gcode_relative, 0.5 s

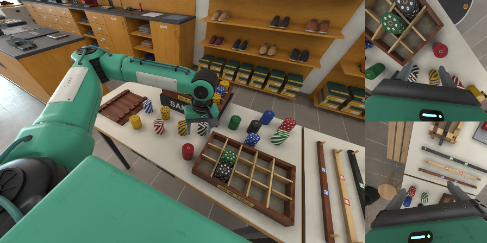R 703 -422 262, 0 1 -100, -92 -40 0, 110. L 457 122 141, 0 -1 -100, -51 86 -1, 70. Base. Camera 127 34 563, 61 29 -74, 43 -90 0

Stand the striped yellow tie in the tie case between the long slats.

T1 G91 G1 X-0.1 Y0.3 Z0.1
T2 G91 G1 X53.9 Y89.5 Z-32.5 A0.1 B0.0 C0.7 S69.8
